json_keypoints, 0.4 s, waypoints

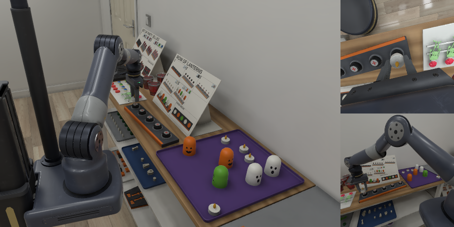R 324 556 78, 0 0 -100, -26 97 0, 37. Base. Camera 108 -792 738, 26 84 -48, 96 -28 2
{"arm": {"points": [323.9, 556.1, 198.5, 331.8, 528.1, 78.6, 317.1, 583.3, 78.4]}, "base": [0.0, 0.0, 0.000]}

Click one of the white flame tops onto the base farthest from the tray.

{"arm": {"points": [323.6, 556.9, 191.0, 330.5, 533.2, 71.1, 317.7, 579.4, 70.8]}, "base": [0.1, -0.1, 0.000]}
